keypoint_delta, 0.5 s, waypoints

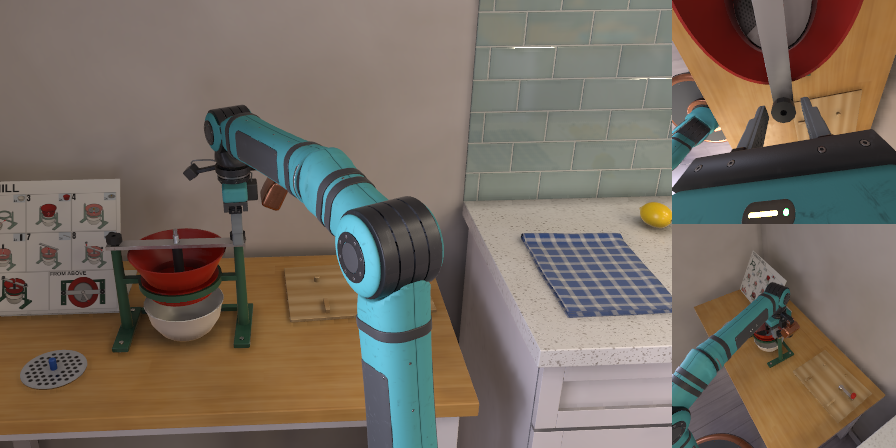R -204 673 1339, 0 100 0, -15 0 99, 46. Camera 902, 0 44 90, 100 0 0

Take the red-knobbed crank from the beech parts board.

R526459514513500504487500497
